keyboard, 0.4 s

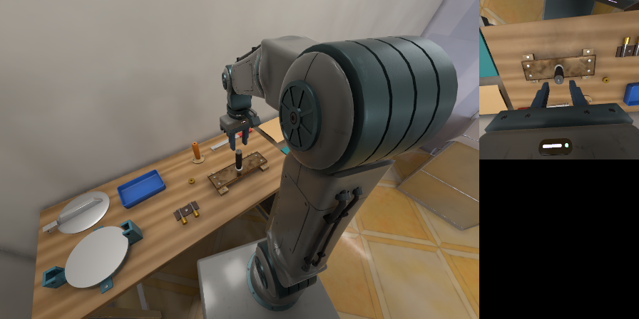R -3 414 453, 0 100 -1, -82 0 -57, 40. Camera 580, 0 74 67, 100 0 0

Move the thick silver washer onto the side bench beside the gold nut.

> f2
